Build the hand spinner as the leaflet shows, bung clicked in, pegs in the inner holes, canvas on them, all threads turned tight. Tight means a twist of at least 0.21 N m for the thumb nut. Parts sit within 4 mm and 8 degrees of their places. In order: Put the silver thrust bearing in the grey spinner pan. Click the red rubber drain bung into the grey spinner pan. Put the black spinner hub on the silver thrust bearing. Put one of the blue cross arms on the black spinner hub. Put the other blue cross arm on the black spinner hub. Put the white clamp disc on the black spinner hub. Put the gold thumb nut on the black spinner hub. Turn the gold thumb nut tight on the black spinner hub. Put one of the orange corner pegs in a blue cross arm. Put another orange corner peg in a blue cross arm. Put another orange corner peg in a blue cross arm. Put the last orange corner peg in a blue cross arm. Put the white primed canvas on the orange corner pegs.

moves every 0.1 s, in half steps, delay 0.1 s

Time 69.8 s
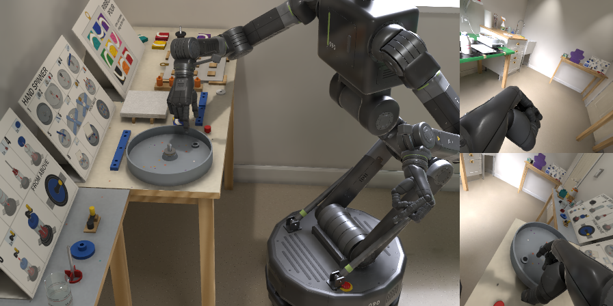C535 R475771680516599497477500403045t515505625i515586625m506543575r490540566l479539560e510748768 L599751539434557451440499580000t521456581i517452624m506456574r490459566l478461560e673759624

R533498561500468498500t500512500i500488500
R535508563500466498500t500510500i500488500
R532518555498470498500t500509500i500495500
R527520544498474498500t500504500
R518524532500480498500t500502499i500495499m500500499l500500499
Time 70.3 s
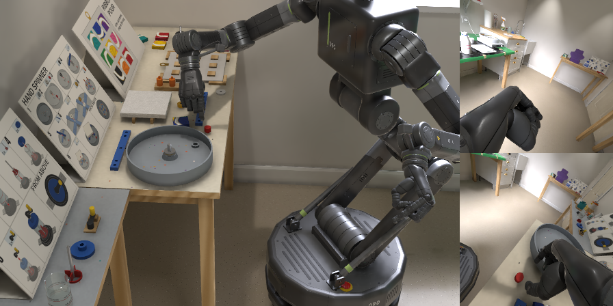C535 R483773693517599500501500400025t515519625i515573625m506543575r490540566l479539560e512748777 L599751539434557451440500580000t521456581i517452624m506456574r490459566l478461560e673759624

R510520521500486498500t500501500i500498500m500501500l500501500
R505514510500492500500t500501500
R502506502500496500500t500506499i500496499m500500499r500500499l500500499
Rt500501500i500499500m500499500r499500500l501500500
R498500500t500504499i500496499m500500499
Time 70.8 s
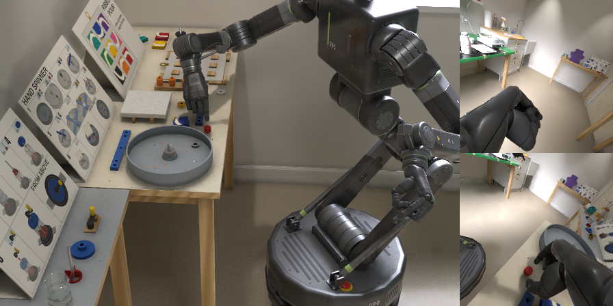C535 R485776696517599501510500400019t515523624i516569625m506543574r490540565l478539559e514749780 L599751539434557451440500580000t521456581i517452624m506456574r490459566l478461560e673759624

Rt499500501i499502501m500500501r500500501l500500501
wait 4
R498504498
R499508492
R499520488
R501530486
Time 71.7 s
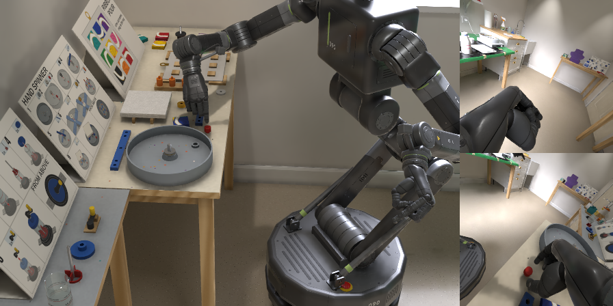C535 R485778695517599501510500400019t515523625i515571626m506543574r490540566l478539560e514749780 L599751539434557451440500580000t521456581i517452624m506456574r490459566l478461560e673759624

R503538490
R504538494
R502530498
R502520500
hold
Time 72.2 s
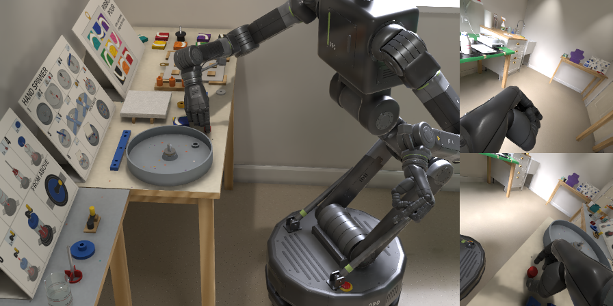C535 R486786693517598501510500400019t515523625i515571626m506543574r490540566l478539560e516752778 L599751539434557451440500580000t521456581i517452624m506456574r490459566l478461560e673759624

hold
hold
Rt500507500i500492500
Ri501488500
Rt500507499i500492499
Rt500506499i500495499
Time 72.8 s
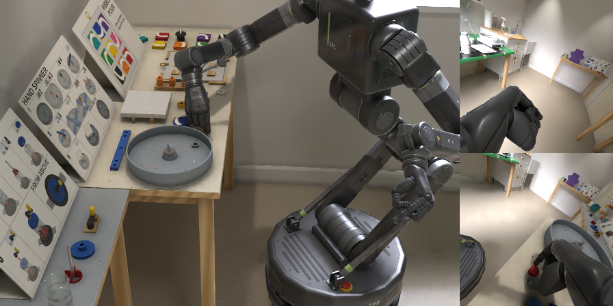C535 R486787693517599501510500400010t515529625i515563626m506543574r490540566l478539560e516752778 L599751539434557451440500580000t521456581i517452624m506456574r490459566l478461560e673759624

Rt501506498i501494498l500500499
Rt501511497i502487497m500500497r500500497l501500498
Rt502517495i503481494l501500497
Rm500500497r500500497
Rt502519494m500500497r500500497l501500497
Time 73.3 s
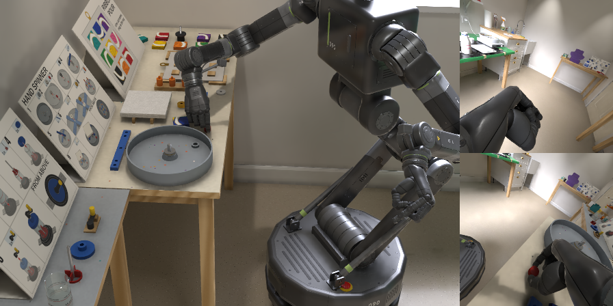C535 R486787693517599501510500400007t515530624i515561626m506543572r490540564l479539558e516752778 L599751539434557451440500580000t521456581i517452624m506456574r490459566l478461560e673759624

Rm500500497r500500497
Rm500500497r500500497l500500498
Rt502518494i503482493m500500497r500500497l500500498
hold
Rm500500497r500501498l500501498
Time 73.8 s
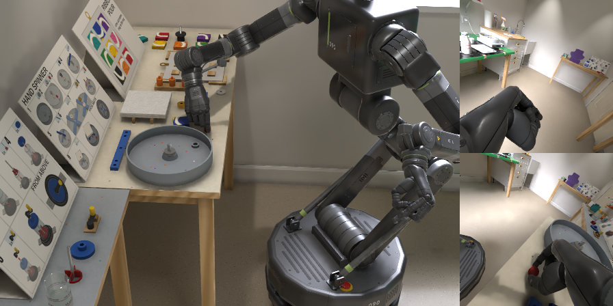C535 R486787693517599501510500400007t515531624i515561626m506544567r490540559l479539554e516752778 L599751539434557451440500580000t521456581i517452624m506456574r490459566l478461560e673759624

R498494500
R498484500i503483494m500500497r499501498
R496470500m500501498r499501499l500501499
R494460498
R485448487
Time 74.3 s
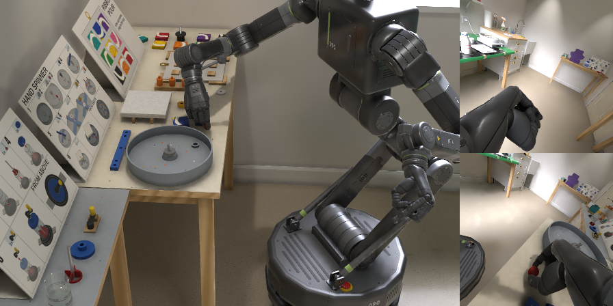C535 R485782693517599501510500400007t515531624i516561626m507544563r490541557l478541552e514751778 L599751539434557451440500580000t521456581i517452624m506456574r490459566l478461560e673759624

R476440472m500501499r500502499l500501499
R462440455
R453452442
R449472436
R455492434
